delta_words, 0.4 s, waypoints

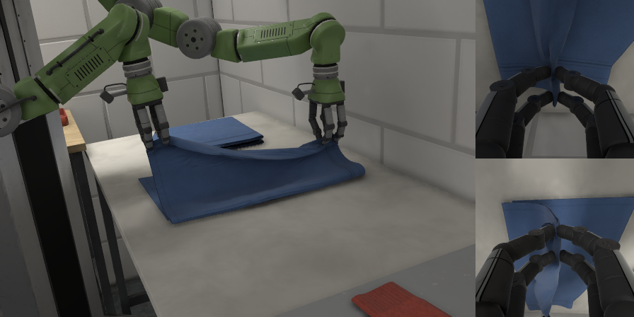R -211 305 1035, 10 100 -1, -39 4 92, 0, tips 18 -5 145, 18 9 145, -18 11 146, -18 -5 145. L 190 369 1156, 0 100 0, -39 0 92, 1, tips 18 6 146, 18 -11 147, -18 -8 147, -18 10 147. Base. Camera 452, -3 33 94, 100 9 0

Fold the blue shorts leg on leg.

R left 18 down 44 away 38 tipleft 2t500526483i500462473m500459470r500538471 L left 5 down 20 away 14 close 1t500469480i500543469m500543467r500458469 B500500500
